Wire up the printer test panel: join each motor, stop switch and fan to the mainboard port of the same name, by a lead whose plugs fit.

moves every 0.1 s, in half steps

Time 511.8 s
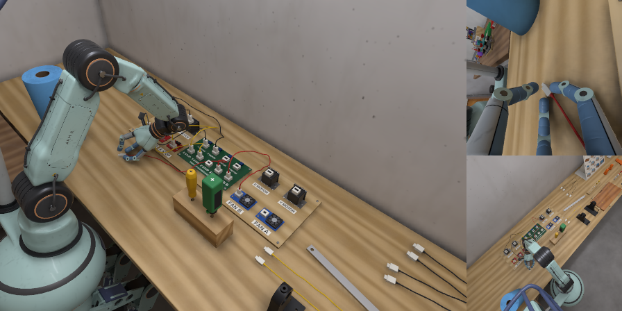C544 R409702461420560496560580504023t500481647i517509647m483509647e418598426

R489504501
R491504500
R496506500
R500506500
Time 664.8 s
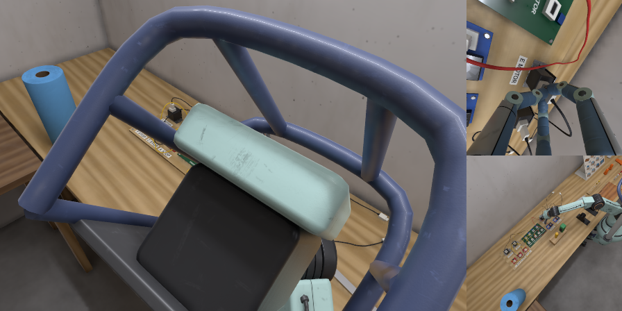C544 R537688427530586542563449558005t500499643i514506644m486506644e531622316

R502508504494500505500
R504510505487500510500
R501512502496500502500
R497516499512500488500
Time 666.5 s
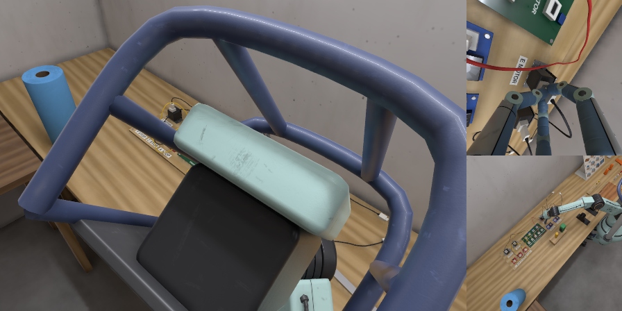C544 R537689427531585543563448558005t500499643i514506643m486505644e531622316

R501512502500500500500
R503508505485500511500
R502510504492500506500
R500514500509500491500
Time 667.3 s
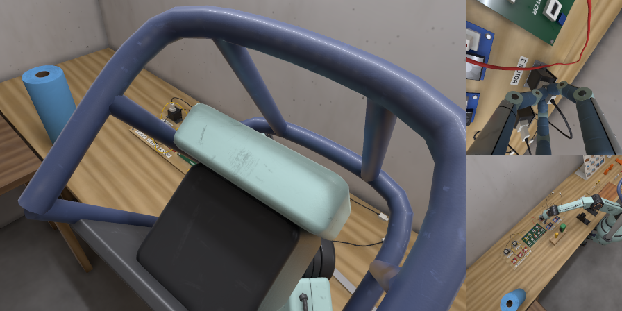C544 R537689428528587540565452559005t500498643i514506643m485505644e531624317

R500514500506500493500
hold
R501512502
hold
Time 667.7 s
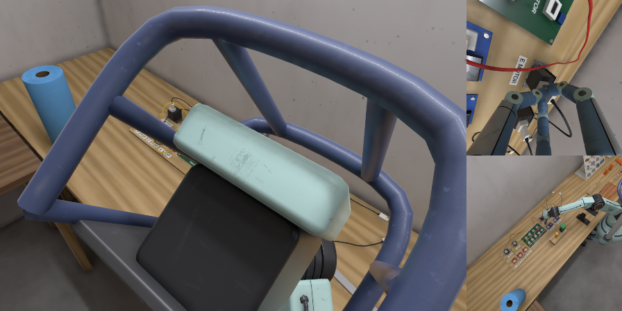C544 R537689427531585542563448558005t500498643i514506643m486505644e531622316

R501512502500500500500
R500514500505500496500
R497516499510500489500
R498512501504500494500
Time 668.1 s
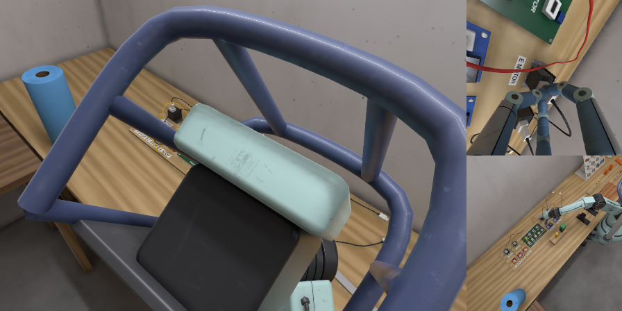C544 R537689427535582546561443555005t500498643i514506643m486506644e531620315

R502510504491500509500
R505508506483500517500
R505510506482500517500
R502514504492500506500
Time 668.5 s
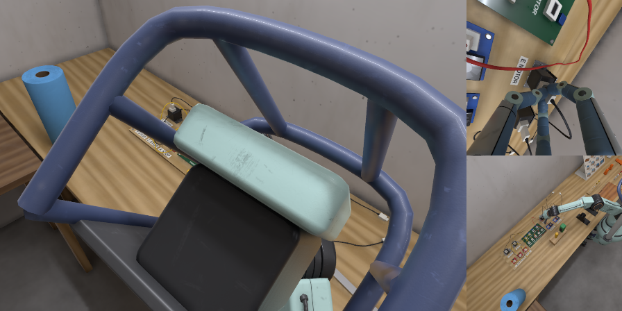C544 R537689427528588539565453560005t500498643i514506643m486506644e532624318

R500516500506500493500
R497518499513500485500
R497516499515500484500
R498512501505500496500
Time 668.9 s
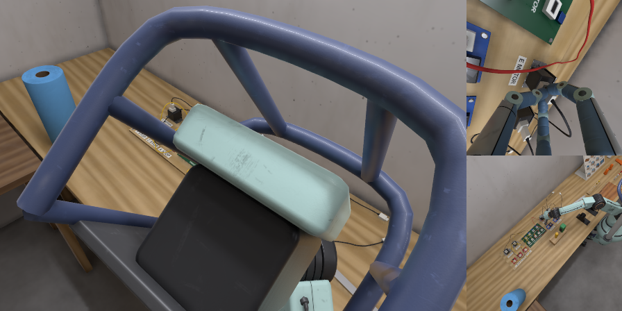C544 R537689427535582546561443555005t500499643i514506643m486506644e531620315

R502508504491500509500
R505508506483500517500
R505510506482498517500
R502514504492498506500
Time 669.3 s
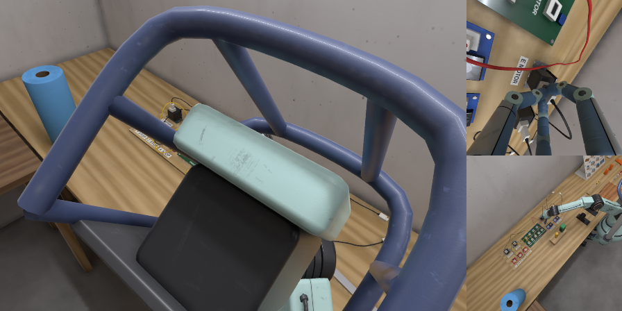C544 R537689427527588539565453560005t500498643i514506643m486506644e532624317

R498516501506500493500
R497518499509500491500
R500516500505500496500
hold
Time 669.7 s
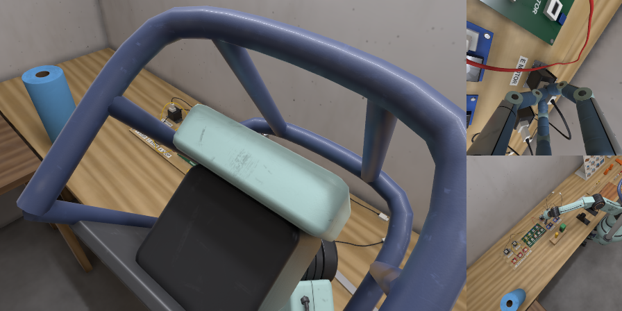C544 R537689427531585543563447558005t500499643i514506643m486506644e531621316

hold
R502512504495500503500
R503512505487500510500i476494486
R503512505488500512500
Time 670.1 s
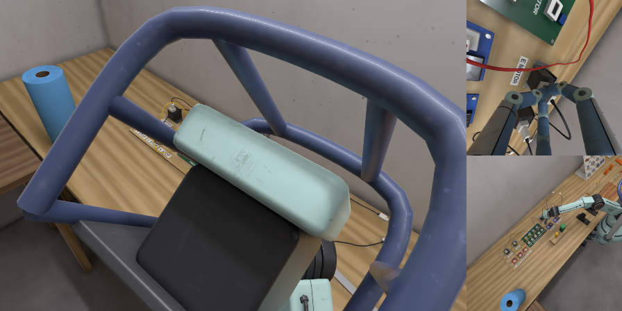C544 R537689427529587540564451559005t500498643i514505643m486506644e531623317

R502514504500500500500
R500516500510500489500
R497516497517500483500m525493485
R497514499512500488500
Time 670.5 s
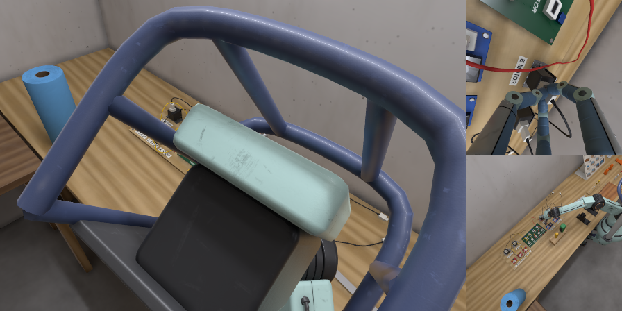C544 R537689427533583546561444556005t500498643i514506643m486506644e531620315

R499510503496500502500
R503510505484500514500
R505510506482500517500
R505512506486500513500
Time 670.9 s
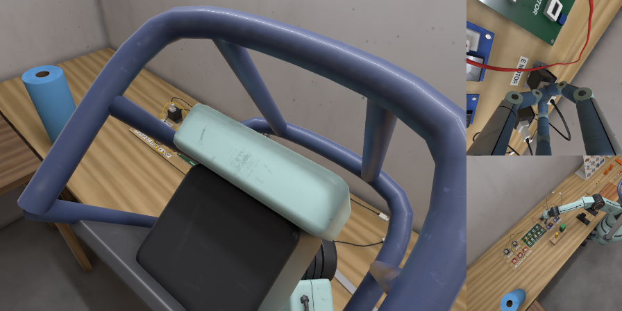C544 R537689427529587541564451559005t500498643i514505643m486506644e531623317

R502516504498500501500
R498516501510500489500
R497516497517500483500
R497514499512500488500
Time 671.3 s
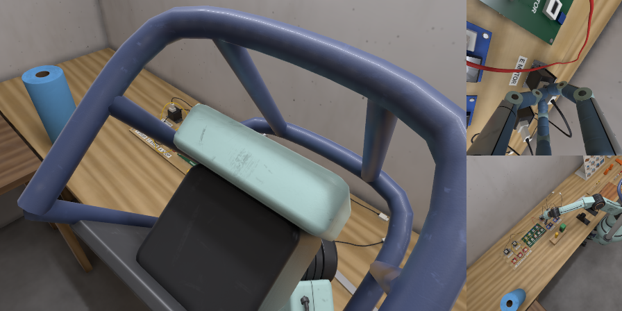C544 R537689427533583545561444556005t500498643i514506643m486506644e531620315

R499512503498500501500
R503510505489500510500
hold
R502510504495500503500
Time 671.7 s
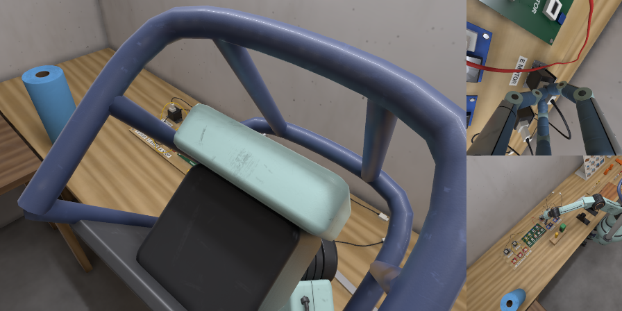C544 R537689427532584544562447557005t500498643i514505643m486505644e531621316

hold
hold
hold
R502512504495500504500
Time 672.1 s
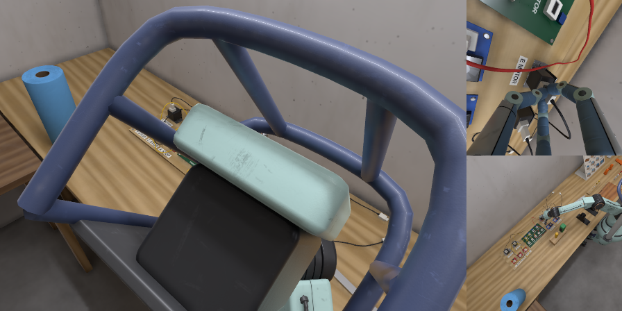C544 R537689427532585543563447558005t500498643i514505643m486505644e531622316

R504512505488500512500
R504512505488500512500
R502516504500500500500
R498518501512500488500
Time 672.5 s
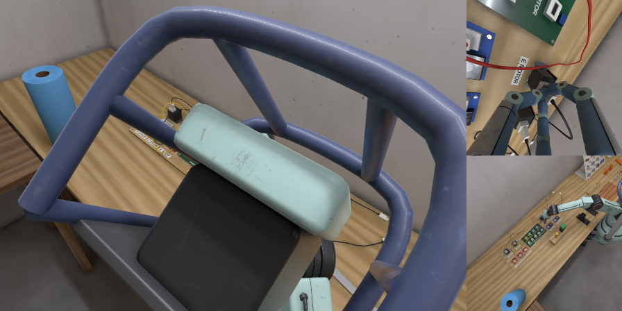C544 R537689428528587540565452559005t500498643i514506643m486505644e532624317

R497518497517500483500
R497516499510500489500
R499512503496500502500m525492485
R503510505485500511500
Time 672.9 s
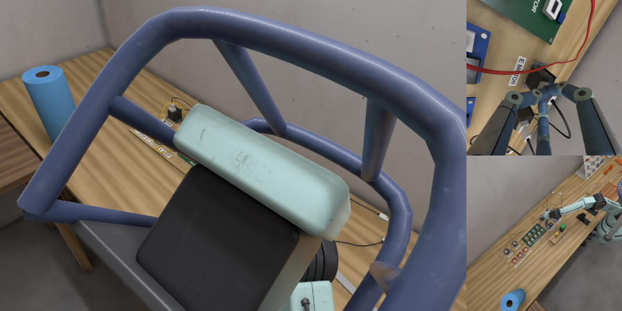C544 R537689427534582546561444556005t500498643i514505643m486506644e531620315

R505510506482500517500
R505512506486500513500
R502516504498500501500
R498518501510500489500
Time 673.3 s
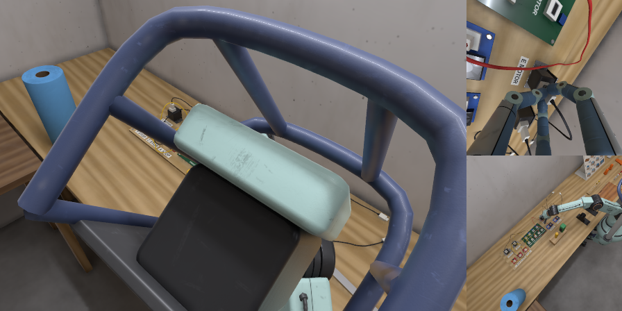C544 R537689427528587540565452559005t500498643i513506643m485505644e532624317

R497518497517500483500
R497516499512500488500
R501510502498500501500
R502510504489500510500
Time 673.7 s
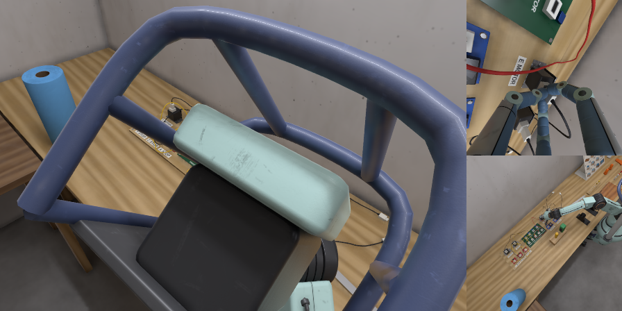C544 R537689427534582546561443555005t500498643i514505643m486505644e531620315

R502510504491500509500i476495486
hold
hold
R501502502i479494488m521492487
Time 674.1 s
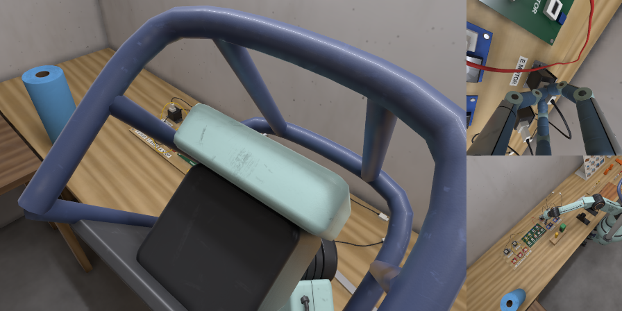C544 R537689427531585543563447557005t500498643i514506643m485505644e531621316

Rt500501500i491498496m510497496
R498500501t500499500i500501500m500501500
Rt500497500i502502500m498502500
R500500500t500495500i503502500m497503500
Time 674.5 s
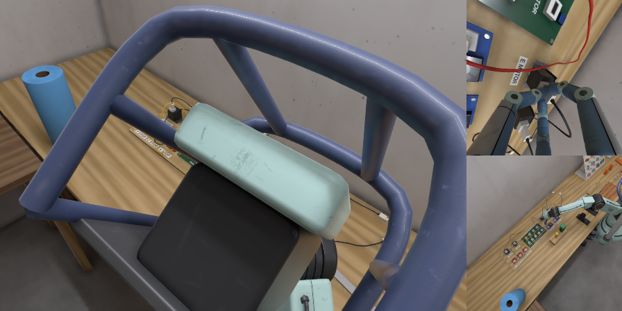C544 R537689427531585543563448558009t500497644i515506644m483506644e531621316

R501496502498500501500t500485501i507505501m494505500
R503486503495498503500t500485502i509507503m493507502
R507478506492500506500t500499502i501503503m501503502
R508472507490500507500t500501502i499501502m501501502
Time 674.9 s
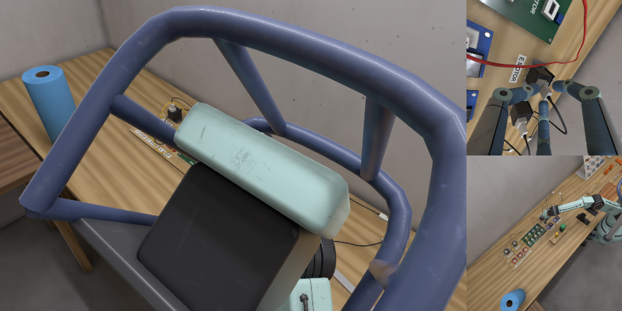C544 R537686428529587540564451560029t500483646i522512646m478512646e531624317

R508474507490500507500m503499501
R504484505t500504500i495498500m504498500
Rt500503500i495498500m504498500
Rt500501500i495498500m504498500
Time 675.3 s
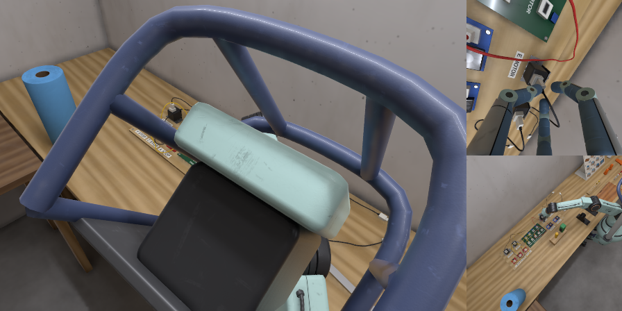C544 R538683429526590536565456562019t500488647i517510647m482510647e531628320

Rt500498500i495497500m504498500
Ri496497500m504497500
R500502500i496497500m504497500
Ri495497500m504497500
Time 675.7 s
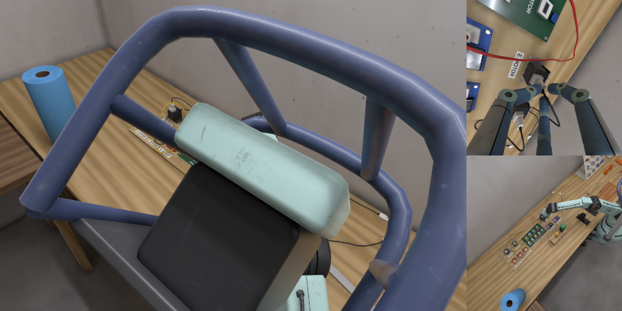C544 R538683429526589536565456562013t500487647i513507647m487507647e531628320

R500502500i495497500m505498500
R499504498i495497500m505498500
R498508496i495497500m505498500
R497510497t500501499m501499499
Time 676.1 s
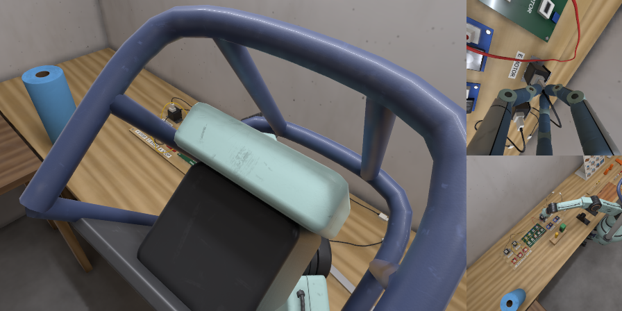C544 R538683428527589536565456562007t500487647i508505648m491506648e531627319

R497512497t500508497i490494494m509494494
R497516499t500515493i482489487m518488488
R499522498t500518491i477485482m524485483
R498524496t500513492i477486482
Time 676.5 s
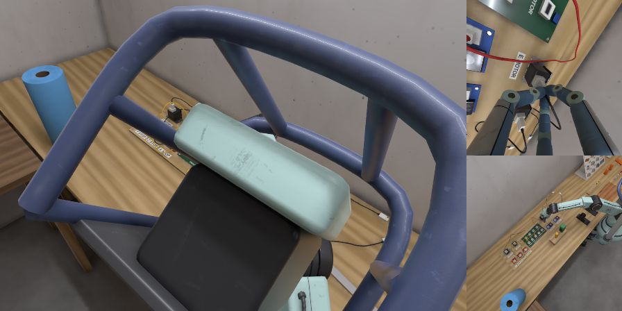C544 R538684428527589537565455561002t500494644i508506648m490507648e532626319

R497526497t500511493
hold
R497526499
Rm524483482
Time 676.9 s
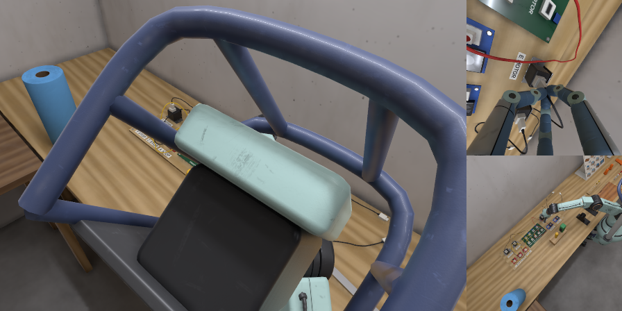C544 R538684428527589538565454561002t500496643i508507648m491509648e532625318

hold
R497524499t500509495m523483483
R497518499t500503498i484488488m516488488
R500512500t500491502i499497495m502496496
R500504500t500482504i510503499m491502499
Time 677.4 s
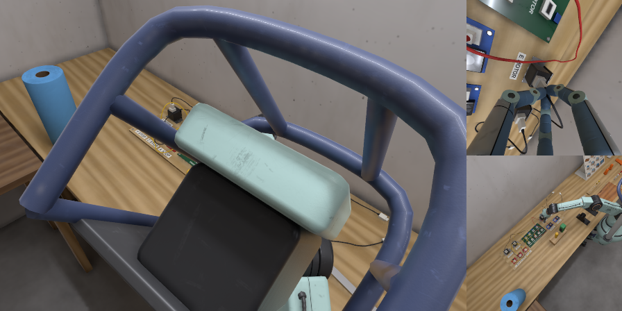C544 R538684428527589537565455561004t500493643i509507647m491508646e531626318

R497496499t500481504i511505499m489503500
R490476489t500486503i512505501m487503501
R485456478500496500500t500495501i506503501m493502501
R487452473497484495500t500499500i502501500m498501500
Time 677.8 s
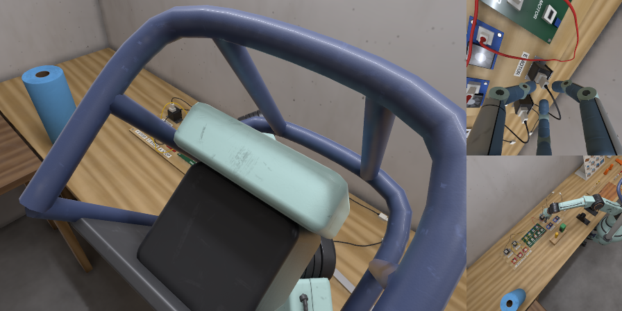C544 R535678425526589537563455563031t500476647i520511647m479511647e531623316

R493456475494472487500t500501500m501500500
R502458475491468485500i499500500
R512460473490470483500
R524462471490470483500
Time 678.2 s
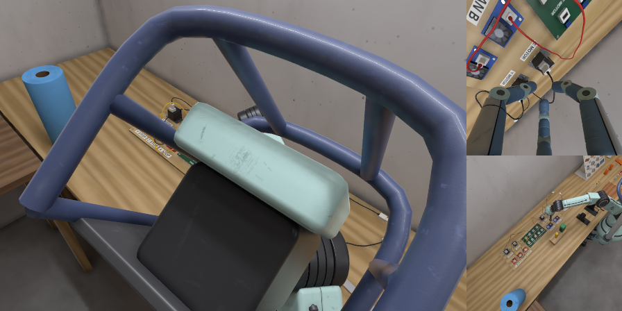C544 R537669419528588538541453578029t500477647i520511647m480511647e532614310

R531468472490470483500
R539474471489470481500
R542480472486472480500t500501500i499499500m501500500
R546482472486472480500t500505498i494497498m506497498
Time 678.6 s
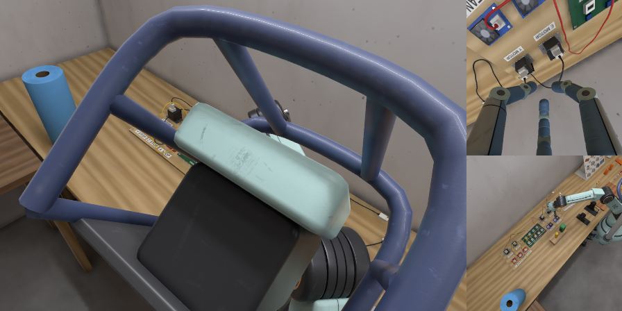C544 R545664413532587537516457589028t500478647i519511647m481511647e536607304

R549488473486472480500t500501500i499499500m501500500
R549492473484472481500
R550494475483474482500t500499501
R553492476483474482500
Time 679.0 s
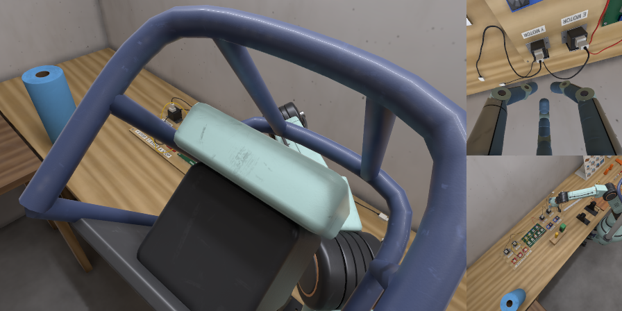C544 R557662407537586534491467594026t500479647i518510647m482511646e540603299

R553494476484474481500
R552494474484474481500
R550494475482474480500
R552494474480474481500
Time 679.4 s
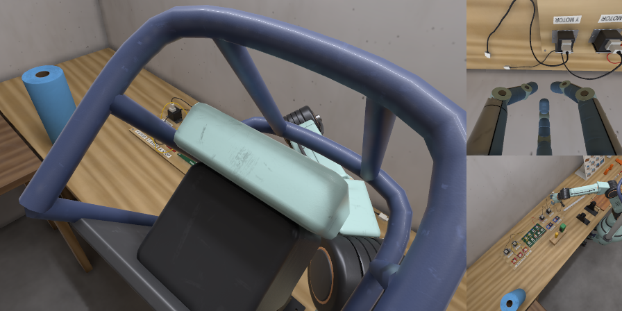C544 R568660402543584532468482593026t500479647i518510647m482511646e543600295

R553496476481474482500
R555498477481474482500
R554502479479476483500
R554510484478476481500
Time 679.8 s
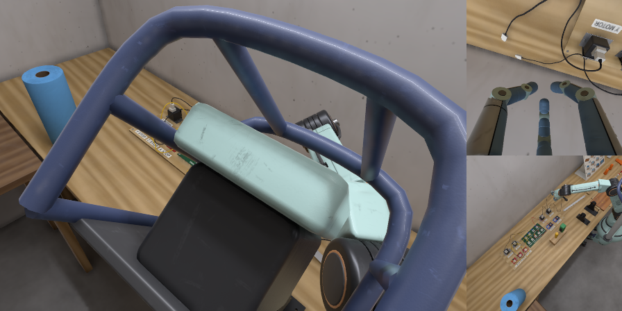C544 R580660397548583528449501586026t500479647i518510647m482511646e546598293

R552516489476476482500
R551522492477476484500
R550526494478476486500
R549528497476476487500
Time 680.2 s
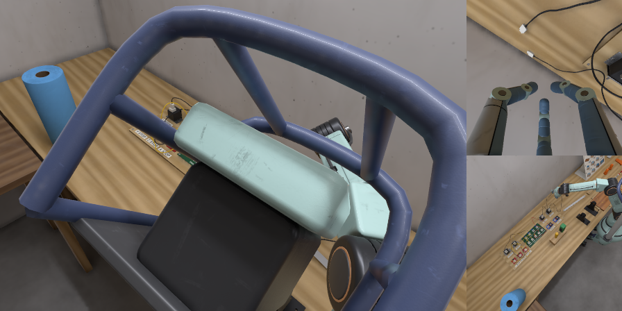C544 R592665395553582523435521573026t500479647i518510647m482511646e549600294

R547530500475476485500
R547532500476476487500
R547532500474476488500
R547532500474476488500
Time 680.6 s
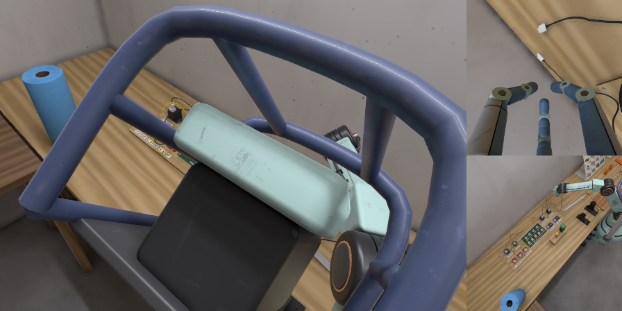C544 R602672395557580518426540554026t500479647i518510647m482511646e552604299

R545532501474474488500
R547532500474474488500
R546532499475476489500
R546534499475476489500
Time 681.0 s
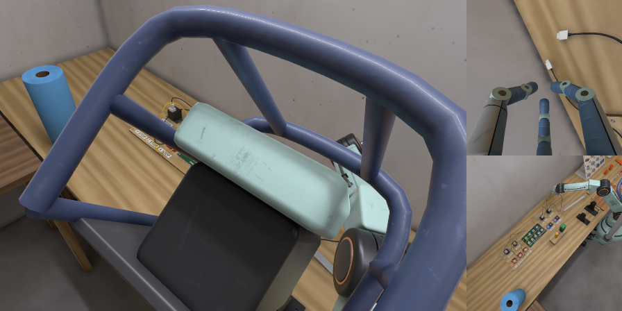C544 R612679395561578514422555530026t500479647i518510647m482511646e556609303

R542536500475476489500
R538538502474476492500
R534540502472476493500
R528542503474476492500
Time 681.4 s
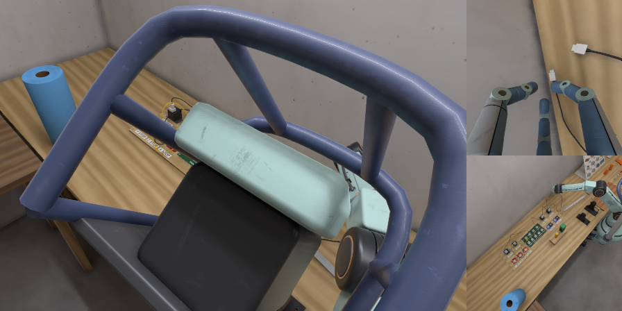C544 R620687395563577509422563504026t500479647i518510647m482511646e559616307

R523546502475476494500
R518546501483484497500
R513542500
R507526501
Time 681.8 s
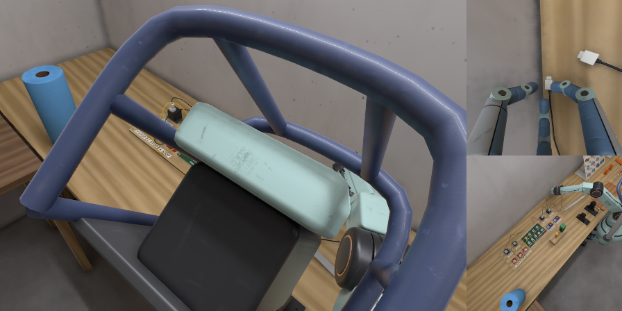C544 R624697395564576508424564490026t500479647i518510647m482511646e561621311

hold
R500502500
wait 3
R502502499t500505500i496498500m504498500
R504504500
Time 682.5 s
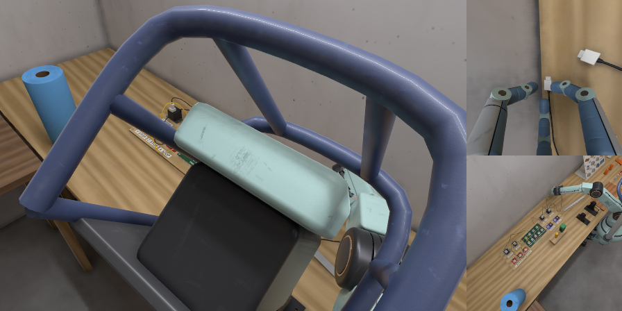C544 R624697396564576508424564491025t500480647i518510647m482511647e562622311

R507508501t500506500i495498500m504497500
R507508501500498500500t500506500i495497500m504497500
R509506500t500505500i496497500m504497500
R509506500t500506500i495497500m504498500
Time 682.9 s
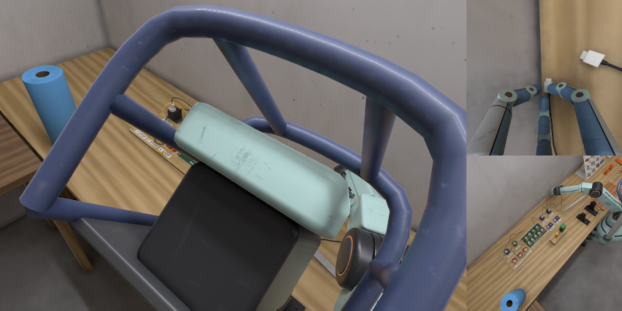C544 R626699396564576508424564490011t500488647i512507647m487507647e563623311

R508508503t500506500i495497500m505498500
R508508503t500506500i495497500m505498500
R509508500t500505500i495497500m505497500
R509506500i495497500m505497500
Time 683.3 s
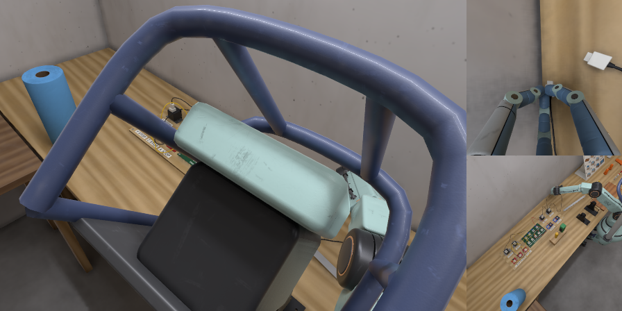C544 R628701396564577508424564490001t500493647i508505648m492505647e563624312

R505506502t500502499i497498499m502499499
R503506501t500506497i493496496m506496497
R500506500i494496496m505497497
Ri493496496m506496497
